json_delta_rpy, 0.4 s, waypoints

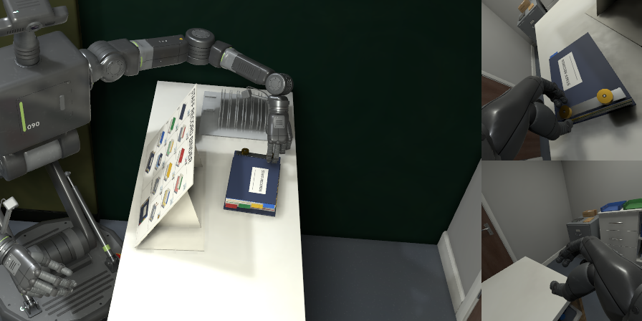R 589 -206 201, 46 71 -53, 89 -35 29, 35, tips 15 22 124, 24 72 125, 7 72 125, -10 40 66, -21 39 60. L 426 571 55, 0 0 -100, -81 59 0, 31, tips 15 -24 124, 23 -70 125, 7 -70 125, -10 -40 66, -21 -39 59. Base. Camera 1427 -524 1383, -53 51 -68, 63 77 9

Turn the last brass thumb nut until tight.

{"right": {"position": {"x": 0.4, "y": -0.5, "z": -0.4}, "rotation": {"roll": 0.1, "pitch": 0.0, "yaw": 0.0}, "grip": 0.36, "thumb": {"thumb_x": 0.0, "thumb_y": 0.1, "thumb_z": 0.0}, "index": {"index_x": -0.2, "index_y": 0.3, "index_z": 0.0}, "middle": {"middle_x": 0.0, "middle_y": 0.4, "middle_z": 0.0}, "ring": {"ring_x": -0.1, "ring_y": 0.5, "ring_z": -0.8}, "little": {"little_x": 0.3, "little_y": -0.1, "little_z": 0.1}}, "left": {"position": {"x": -2.0, "y": -2.0, "z": 0.3}, "rotation": {"roll": -0.1, "pitch": 0.3, "yaw": -0.3}, "grip": 0.19, "thumb": {"thumb_x": 0.0, "thumb_y": -8.0, "thumb_z": 0.0}, "index": {"index_x": 0.0, "index_y": 8.0, "index_z": 0.0}, "middle": {"middle_x": 0.0, "middle_y": 9.0, "middle_z": 0.0}, "ring": {"ring_x": -0.1, "ring_y": -0.8, "ring_z": -1.0}, "little": {"little_x": 0.3, "little_y": -0.1, "little_z": -0.3}}, "base": {"forward": 0.0, "left": 0.4, "turn_left": 0.0}}
